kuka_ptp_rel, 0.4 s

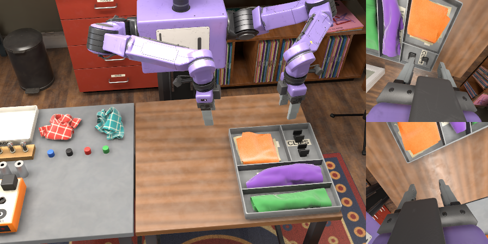R joints 121 10 75 82 -29 -94 17, 474 60 174, 4 15 -99, 98 -21 1, 61. L joints 144 59 47 102 -29 -109 -14, 472 319 174, 3 -2 -100, -99 -14 -2, 60. Torso joints 617. Base. Camera 1461 -80 1177, -69 4 -72, 8 100 -2

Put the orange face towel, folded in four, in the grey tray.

R: PTP_REL {A1 6.43, A2 8.66, A3 -2.33, A4 11.30, A5 3.83, A6 -2.81, A7 8.90}
R: GRIP(76.8)
L: PTP_REL {A1 7.10, A2 5.20, A3 -2.78, A4 4.40, A5 3.48, A6 -7.13, A7 8.33}
L: GRIP(77.3)
